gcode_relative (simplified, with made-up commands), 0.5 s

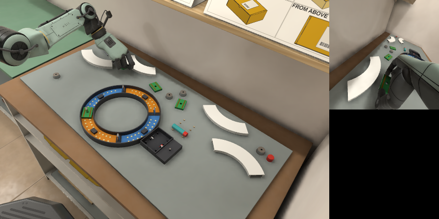R 714 -304 803, 21 -12 -97, -49 -87 0, 28, tips 21 23 131, 22 88 131, 8 52 81, -14 48 73. Base. Camera -176 -660 1510, 68 12 -72, 22 -97 5

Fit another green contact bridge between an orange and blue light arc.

G91 G1 X-51.8 Y-15.1 Z27.4 A0.3 B0.1 C6.2 S13.3
M100 (middle) 0.0 0.6 -2.9
M100 (ring) 0.0 1.4 -3.6
